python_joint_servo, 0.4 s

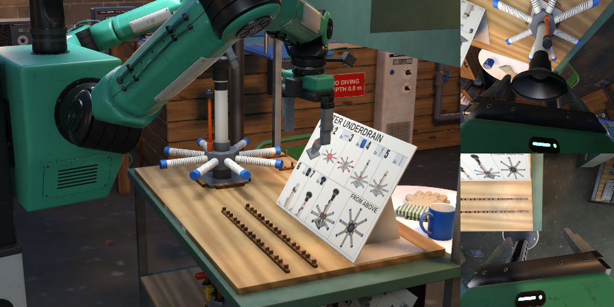R joints -17 128 25 118 -57 76 -142, 462 -350 354, 0 0 -100, 0 -100 0, 110. L joints 98 54 -75 97 -103 91 -137, 677 340 393, 46 3 -89, -4 100 1, 110. Torso joints 697. Base. Camera -358 -1407 698, 50 82 -28, 85 -52 -1
right.servo_j([-0.301, 2.228, 0.433, 2.068, -0.987, 1.333, -2.473])
right.gripper.move(0.110)
left.servo_j([1.716, 0.949, -1.315, 1.697, -1.791, 1.590, -2.389])
left.gripper.move(0.110)
torso.move(0.697)
base.move(0.000, 0.000, 0.000)

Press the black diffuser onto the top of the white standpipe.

right.servo_j([-0.299, 2.226, 0.432, 2.070, -0.988, 1.332, -2.472])
left.servo_j([1.735, 0.951, -1.306, 1.705, -1.776, 1.614, -2.386])
